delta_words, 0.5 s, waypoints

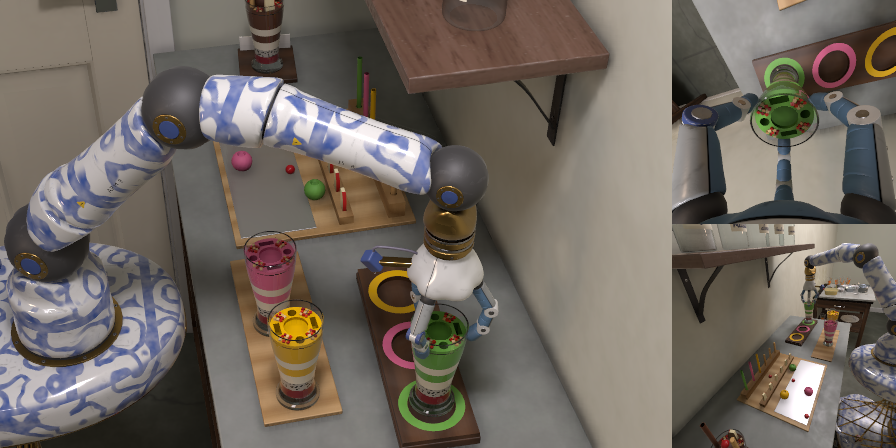R 136 1039 957, -1 100 0, 56 0 83, 65, tips 0 -40 146, 35 20 146, -35 20 146. Base. Camera 2053, 0 67 74, 100 0 0

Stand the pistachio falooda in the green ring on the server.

R down 2 away 1 tipaway 0 close 15t500524492i470481487m529483488
